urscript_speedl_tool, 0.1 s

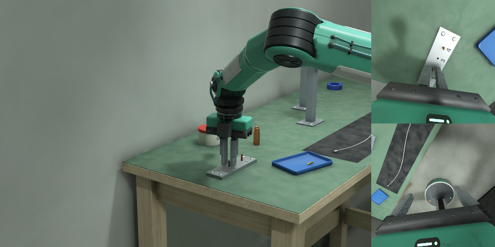R 763 288 1724, 0 100 0, 99 0 11, 110. L 105 571 1519, 0 100 -1, 90 0 -43, 14. Camera 599, 0 29 96, 100 1 0

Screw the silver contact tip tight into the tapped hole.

speedl(in_tool([0.000, 0.000, 0.000, 0.00, 0.00, 0.00]), a=5) # right
rq_move(0) # right
speedl(in_tool([-0.002, 0.001, -0.006, 0.00, 0.00, -1.27]), a=5) # left
rq_move(223) # left
